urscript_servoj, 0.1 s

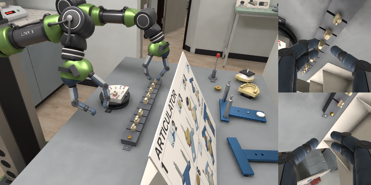R joints -14 1 105 -31 -111 -20, 532 -203 142, 57 -16 -80, 71 59 39, 23, tips 0 -21 146, 12 20 147, -12 20 146. L joints -4 16 78 0 -59 -148, 621 134 81, -4 -34 -94, 93 34 -16, 22, tips 0 20 145, 12 -19 147, -12 -19 147. Torso joints 829. Base. Camera 773 -628 500, -23 81 -54, 96 28 2
servoj([-0.2511, 0.0124, 1.8242, -0.5439, -1.9386, -0.3424]) # right
rq_move(208) # right
set_thumb([0.000, -0.021, 0.146]) # right
set_index([0.012, 0.020, 0.147]) # right
set_middle([-0.012, 0.020, 0.146]) # right
servoj([-0.0724, 0.2753, 1.3572, -0.0025, -1.0249, -2.5782]) # left
rq_move(210) # left
set_thumb([0.000, 0.020, 0.145]) # left
set_index([0.012, -0.019, 0.147]) # left
set_middle([-0.012, -0.019, 0.147]) # left
set_torso([0.829])
set_base([0.000, 0.000, 0.0000])

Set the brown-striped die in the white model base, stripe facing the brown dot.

servoj([-0.2116, 0.0200, 1.8320, -0.5485, -1.9411, -0.4605]) # right
servoj([-0.0775, 0.2756, 1.3392, -0.0047, -1.0044, -2.5713]) # left
set_base([0.000, 0.000, -0.0003])
